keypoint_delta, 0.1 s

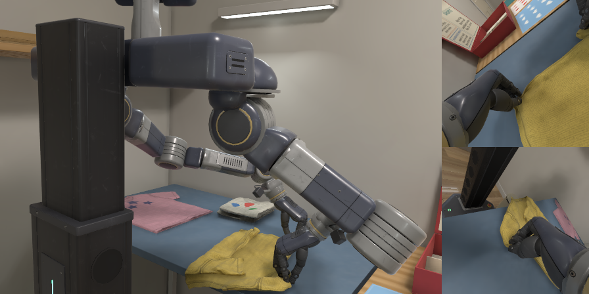R 188 468 885, -3 100 9, -99 -4 11, 0, tips 16 37 126, 22 52 126, 4 50 126, -13 47 121, -28 49 110. L 246 468 1126, 4 100 2, -88 2 47, 0, tips 15 -39 125, 22 -53 126, 3 -51 127, -13 -48 122, -27 -49 110. Base. Camera 484, 1 16 99, 100 -4 0

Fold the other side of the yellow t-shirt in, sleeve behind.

R501502500501501500501501500t502527489i498485494m500495497r500500500l500500499 L499505501498500501498501501t503471487i498518492m501510494r500501500l500500500
